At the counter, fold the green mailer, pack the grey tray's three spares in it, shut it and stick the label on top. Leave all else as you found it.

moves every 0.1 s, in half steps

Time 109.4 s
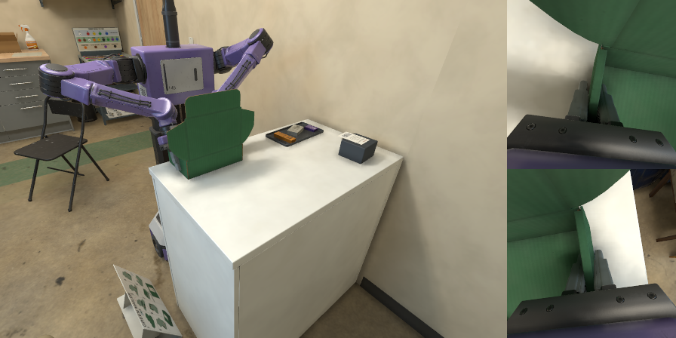C532 R439632460528589465423499436013e344557468 L487632497533589468423505437016e510532567

L503524496
L503526496
hold
hold
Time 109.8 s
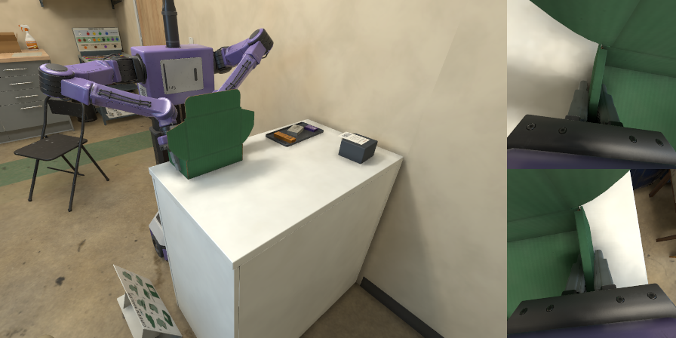C532 R439632460528589465423499436013e344557468 L487632497532589468423505437016e510532567

hold
hold
L503518496493500489524
L503510496
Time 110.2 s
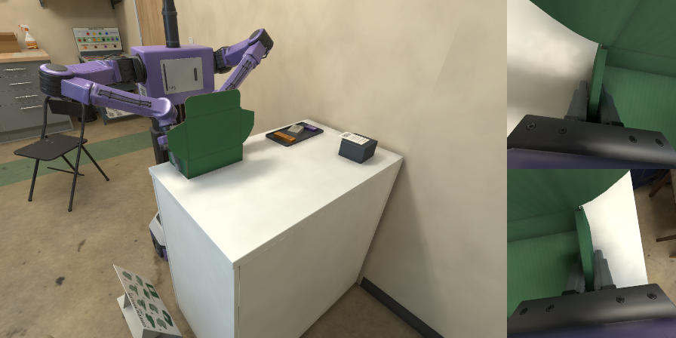C532 R439632460528589465423499436013e344557468 L487632497532589468422505437033e510533567

L503502496
L502492498
L493470507
L480442519
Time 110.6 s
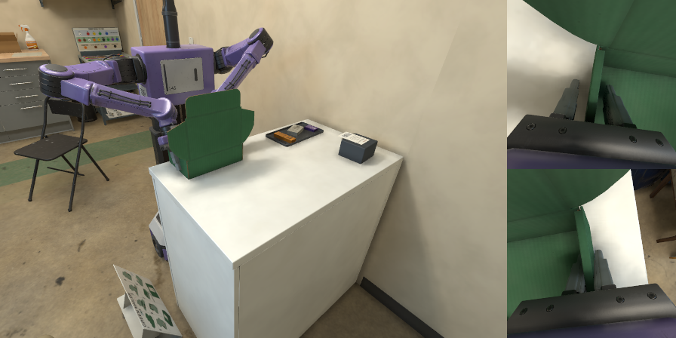C532 R439631460528589465424499436013e344557468 L487631497534588467423507437040e509531568

L471412528
R502502498 L470394534498500498500
R517502492 L486386536500500502500
R536502483 L511394543505498505500
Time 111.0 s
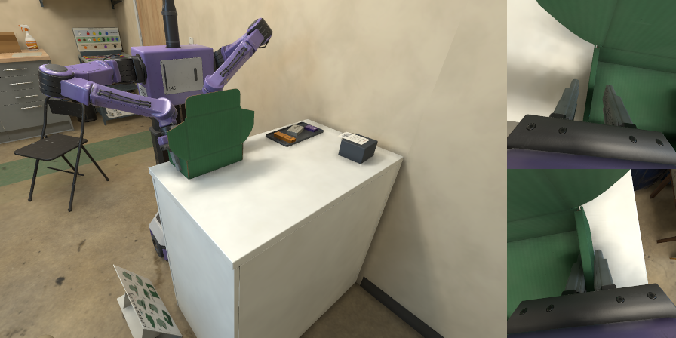C532 R439631460529589465424499435013e345557468 L482615502536587465423507437040e508522575

R552502477498502498500 L558432559512496513500
R557502475 L597474579518496518500
R559502474 L625508593523494523500
R559502474498502498500 L634522600523494525500
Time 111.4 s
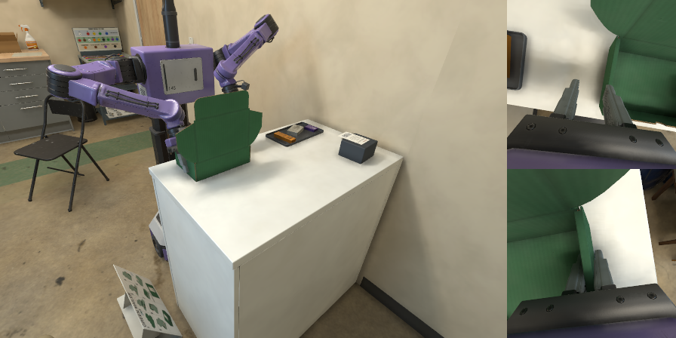C532 R448631456528589465423499436013e353556466 L494607514529592473424505436040e518520593

R557502475 L634526602524494527500
R555502473498504498500 L632526602526494527500
R555502473 L632524602526494527500
R553502473 L634524602526494527500
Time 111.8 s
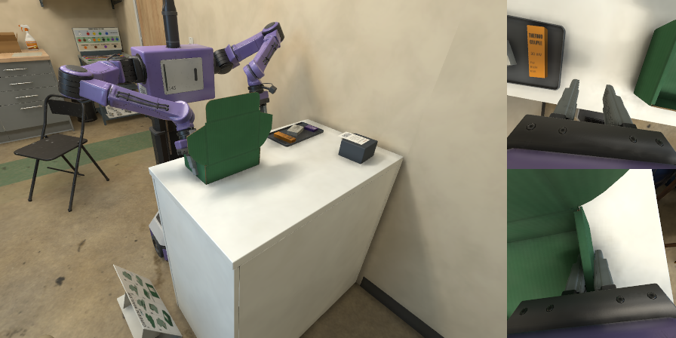C532 R457632453528589465423499437013e362556465 L515611531515598486425502433040e526528615

R540502481 L636524602525494525500
L629524597523494525500
L592518571516494518500
L549508540
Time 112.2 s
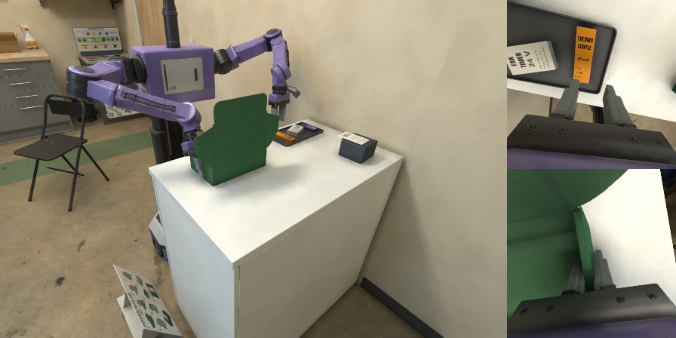C532 R462631451528589465422499437013e367557465 L535614547501600498428499431040e528535628

hold
hold
L500502500502500500500
R500502498
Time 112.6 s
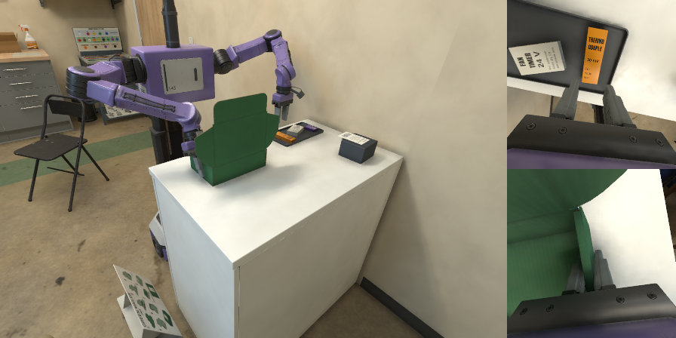C532 R462631450528589465422500437013e367557465 L537614549500600499428499430040e528536629

R500500498498500500523 L504520499502500500514
R498498500 L507550495500498500500
R493486505 L511576495500496500500
R486464516 L511586493
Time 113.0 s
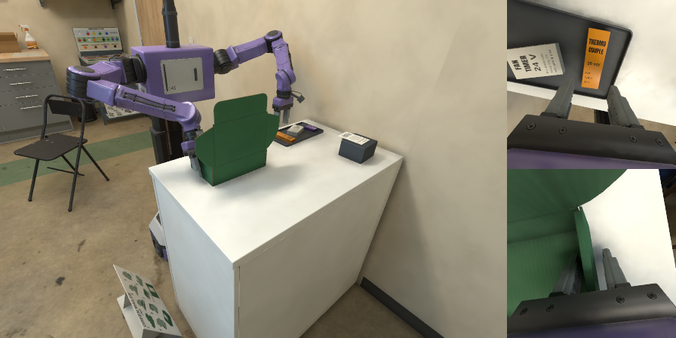C532 R462631451528589465422499437036e367556465 L538621548500600500429500430054e529537627

R479438525 L507582495
R474420534 L502572498
R471412538 L500554500
R469408538
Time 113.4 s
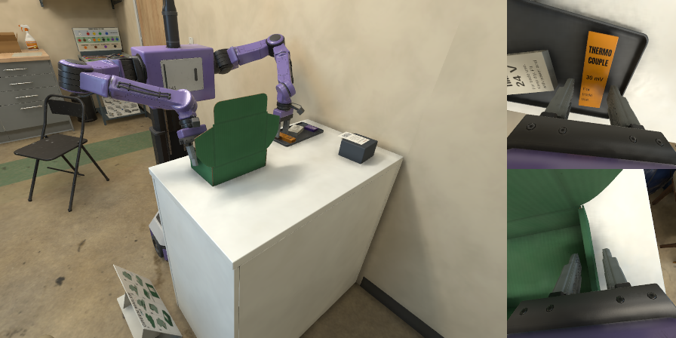C532 R458620455528589464422499437036e362551466 L539633548500600500429500429054e531541622

R474422532
R482450520
hold
R498494502 L500500500500498500500
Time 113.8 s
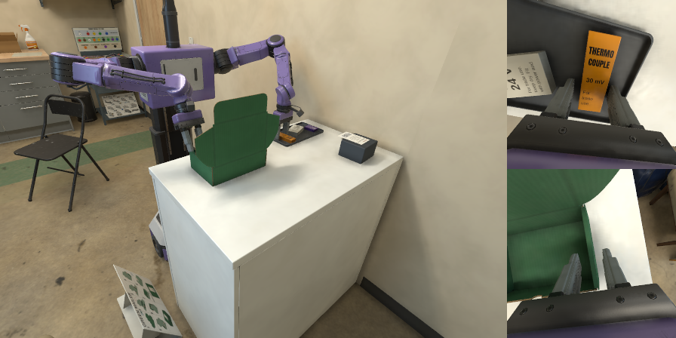C532 R455610459528589464422499437036e357546467 L539635548500600500429500429054e531541622

hold
hold
hold
hold
hold
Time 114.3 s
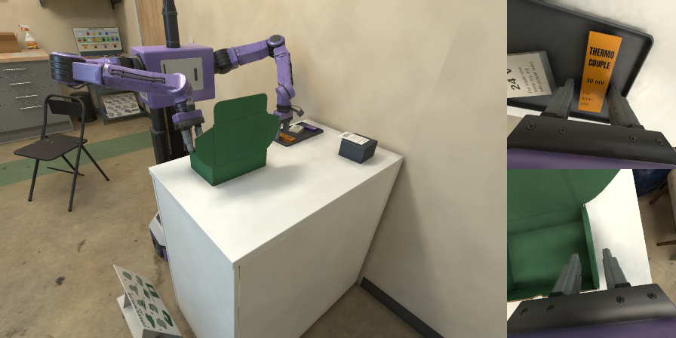C532 R455610459528589464422499437036e357546467 L539635548500600500430500429054e531541622

R500500502
hold
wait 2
L500500500500500500479
hold
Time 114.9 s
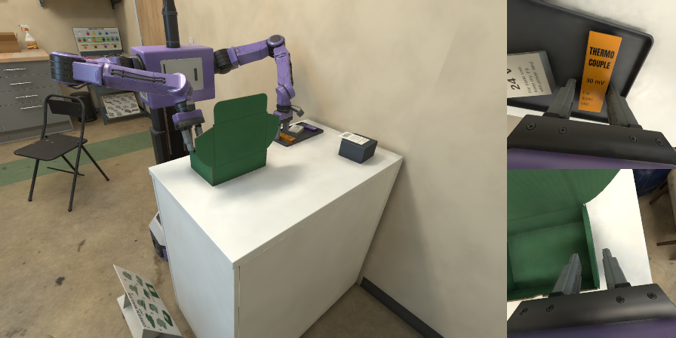C532 R455610459528589464422499437036e358546467 L539635548500600500430500429037e531541622

hold
hold
R499496496500496498500 L500494500
R499484476499472492500 L500458500500500500497
R500468452498444484500 L496420497
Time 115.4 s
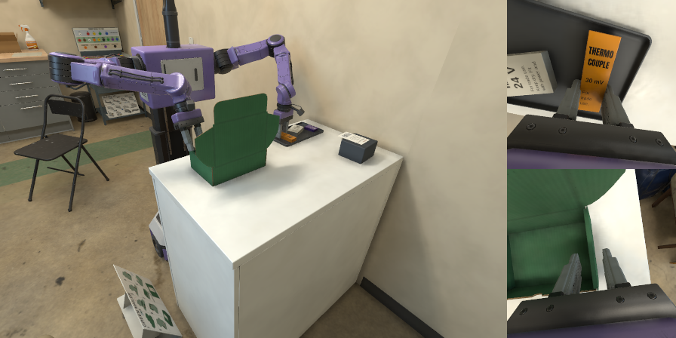C532 R455608458532589466427500432036e356547467 L540632548500600500430500429035e531541622

R498456434497422478500 L477394475500502500500
R495448426497414474500 L453394447500506500500
R494446424497410474500 L426418413502508500500
R494448422497410474500 L409446385502510500500
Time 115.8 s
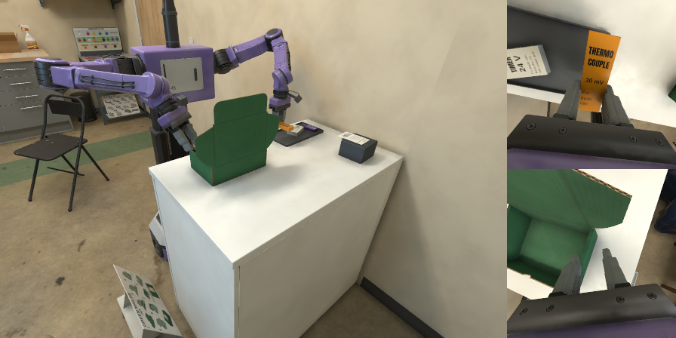C532 R455600446555583487468507406036e343551469 L532616539500600500428500431035e529534620

R494448424497410474500 L397466370500510500500
R493448426496410472500e521528489 L390474365500512500500
R491444429496410472500e550522482 L386476367498510500500
R489444433496410472500e578512478 L383480372498508500500
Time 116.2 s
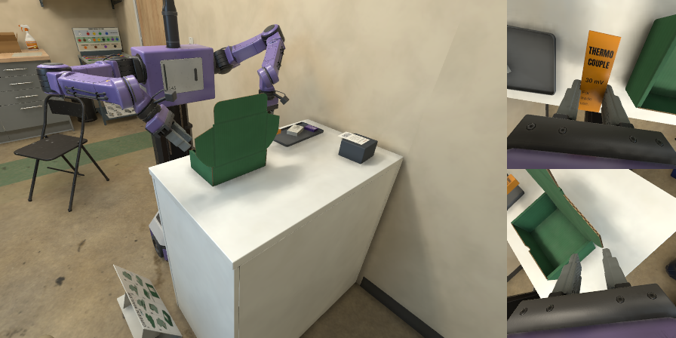C532 R453592434565574517518507402036e345555468 L515611516500600501424501435035e525529598

R488448439497414474500 L389488387498506500500
R489454443497422476500 L397496402
R492460453497436478500 L398502412e444504404
R495472472498460486500 L392504409e435510403
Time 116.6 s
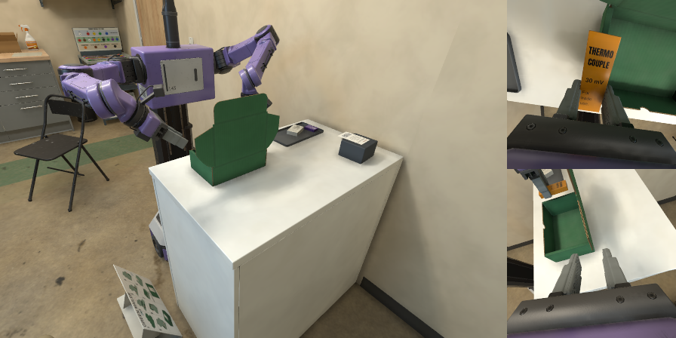C532 R452585425561567542555502416036e363554465 L500610501501600501423501437035e517529579

R497486488 L381504404e423516399
L372504399e412526396
L368504398e401534400
L370508397e391542405
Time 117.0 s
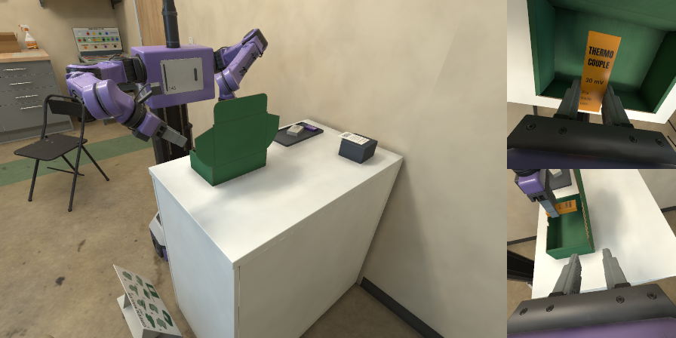C532 R451584424560565547562500421036e369554466 L478611483501600501423501437035e503532562

L381524406e390552415
L406554423
L435582446
L464602470
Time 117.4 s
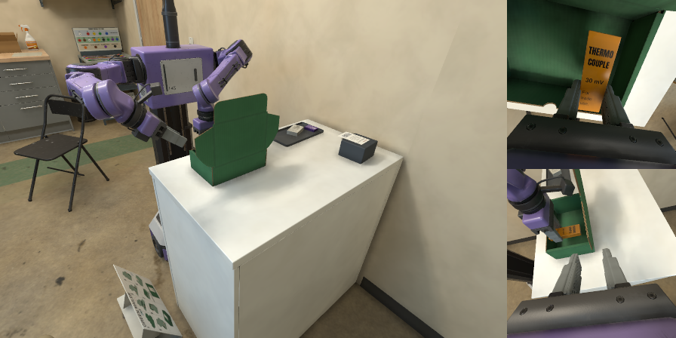C532 R451584424560565547562500421036e369554466 L463620470500600501423501437035e487542549

L486604486
L499590496
L504568499498500500500
L502540500
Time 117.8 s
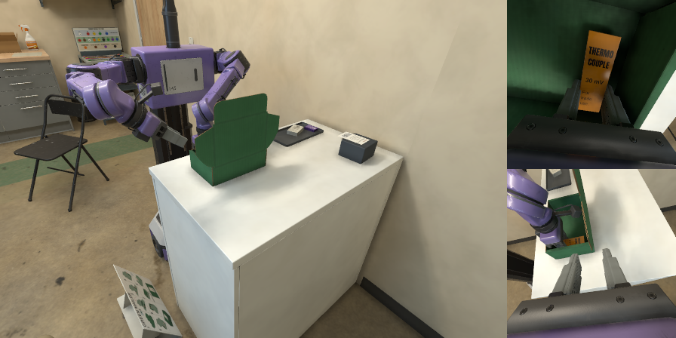C532 R452584424560565547562500421036e369554466 L462634469500600500423500437035e485552546

hold
L500504500
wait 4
L502500502
hold
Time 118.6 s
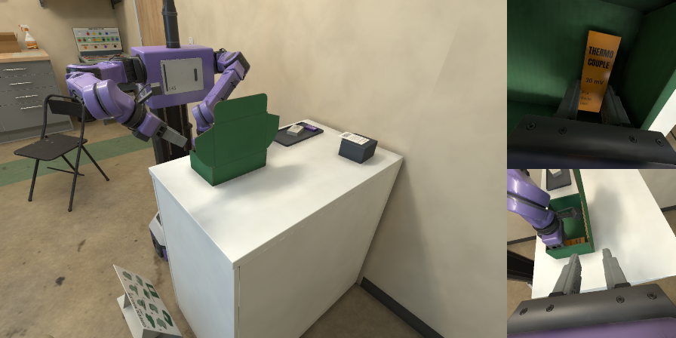C532 R451584424560565547562500421036e369554466 L462635469500600500422500437035e485553545

hold
hold
L500486500500500500510
L500468500
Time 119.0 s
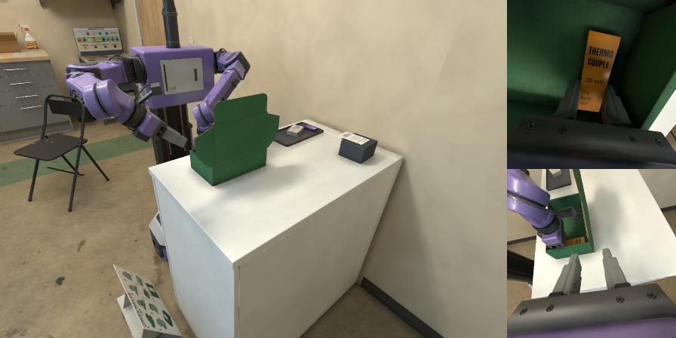C532 R452584424560565547562500421036e369554466 L462635469500600500423500437036e485553545

L500428500
L505396505
L529380523
L556390547
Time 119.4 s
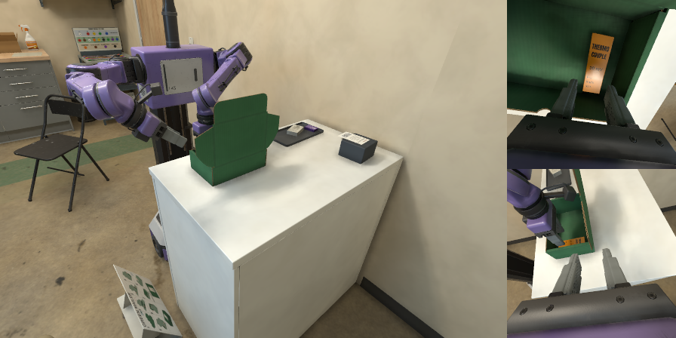C532 R451584424560565547562500421036e369554466 L464618471500600500422500437045e487544548

L592424575
L617458594e606434587
L632482606
L637492612
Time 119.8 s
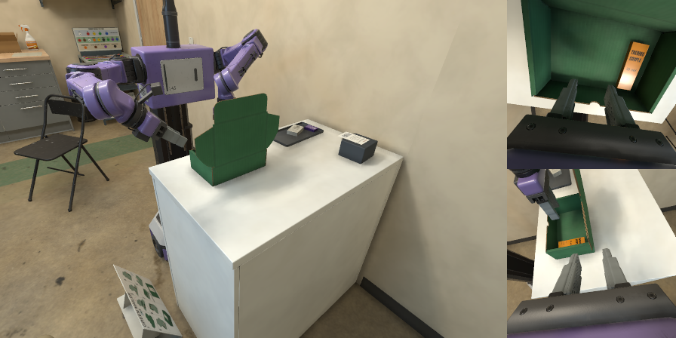C532 R452584424560565547562500421036e369554466 L480611483500600499423500437045e503533561

L637496614
L637498614502502500500
L636500616502510500500
L634502618502520500500
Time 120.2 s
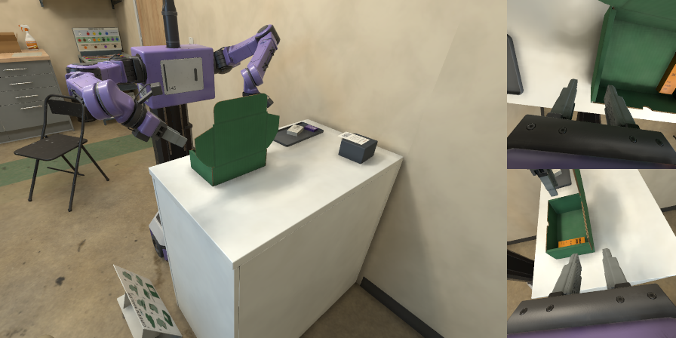C532 R452584424560565547562500421036e369554466 L504610505500600499421500439045e518529581

L630506623502540500500
L625510625502556500500
L623514630502570500500
L621514630502576500500
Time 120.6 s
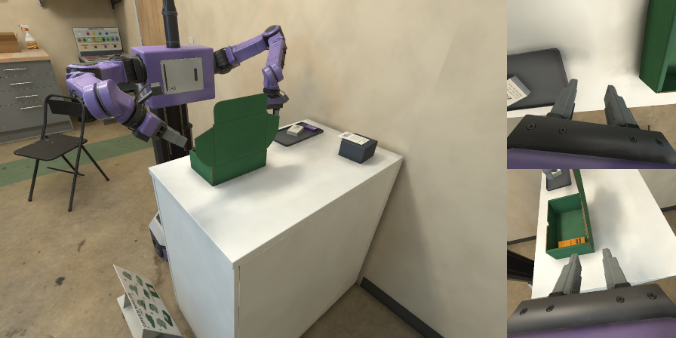C532 R452584424560565547562500421036e369554466 L524611525500600499406500466045e526530603

L621516632502578500500
L620516632502580500500
L620516632502580500500e503532619
L619516630502580500500
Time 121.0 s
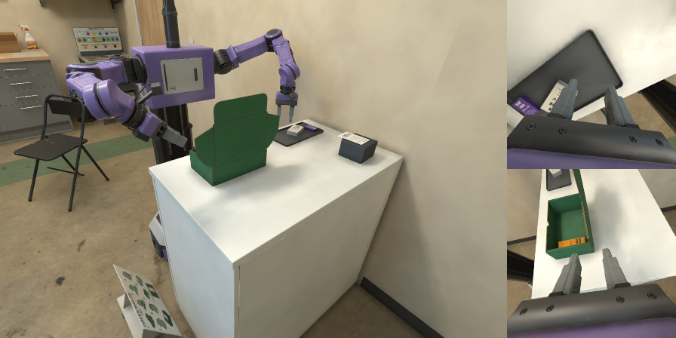C532 R452584424560565547562500421036e369554466 L544613547500600499400500510045e529535624

L619516630502580500500
L615516625502576498500
L582512590502554498500
L545508553502530500500
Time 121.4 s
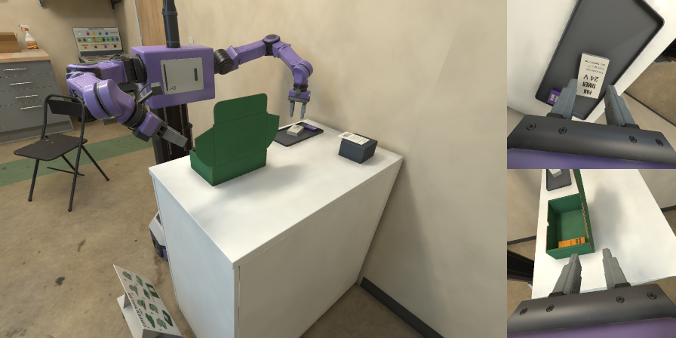C532 R452584424560565547562500421036e369554466 L560615565500600499411500546045e527542640

L517504520504512499500
hold
hold
hold
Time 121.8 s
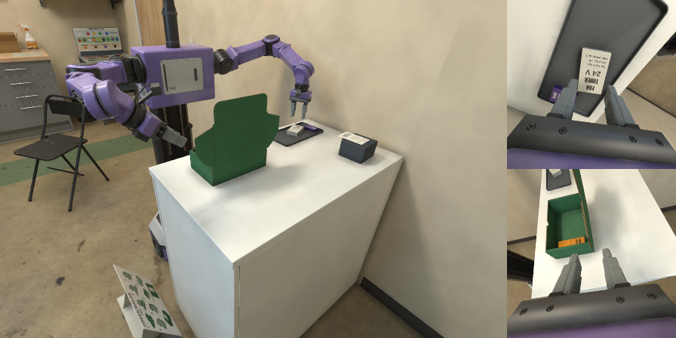C532 R451584423560565547562500421036e369553466 L561615566500600500413500549045e526542641

L500534502500500500521
L500564502
L498586500
L500584498
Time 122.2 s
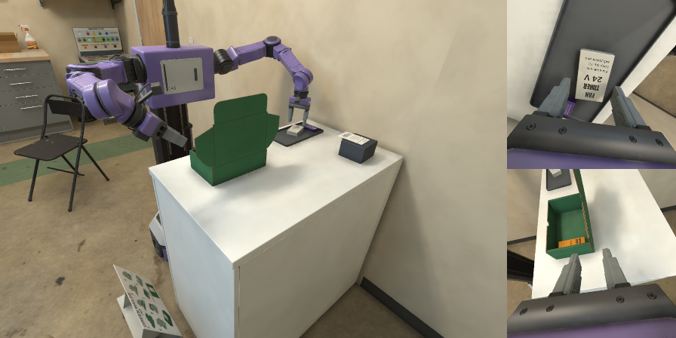C532 R452584424560565547562500421036e369553466 L561625567500600500413499549066e527544640

L500572498
L500560500
L500540502
hold
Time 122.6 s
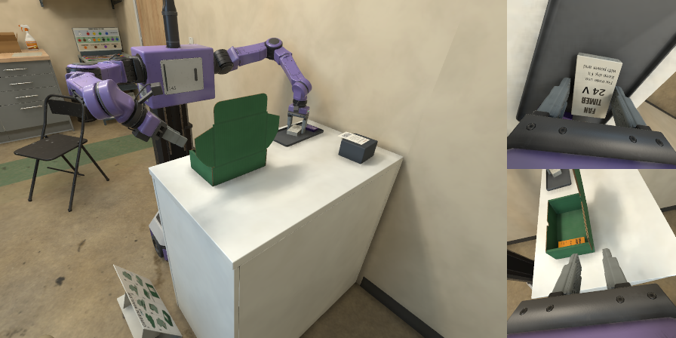C532 R452584424560565547562500421036e369553466 L561634567500600500413500549066e529546637

L500506500
hold
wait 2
L498498500500498500485
L496492499
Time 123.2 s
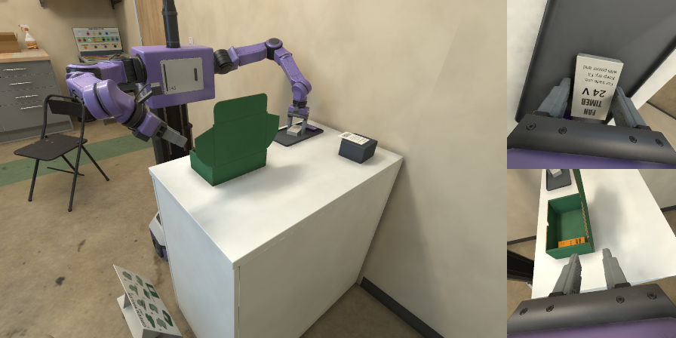C532 R452584424560565547562500421036e369553466 L561635567500600500413500549060e529546637

L496458499
L495422495500498500500
L479396478498488498500
L456398455498472500500
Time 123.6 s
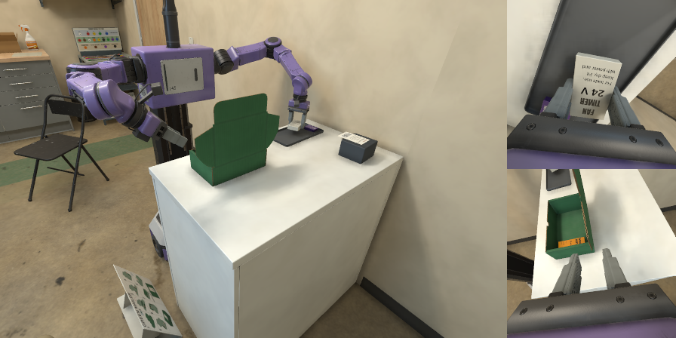C532 R452584424560565547562500421036e369553466 L560627566500600500412500548055e528544639

L426424423496452501500
L404452397496438501500
L388474381494428501500
L383482376492424499500
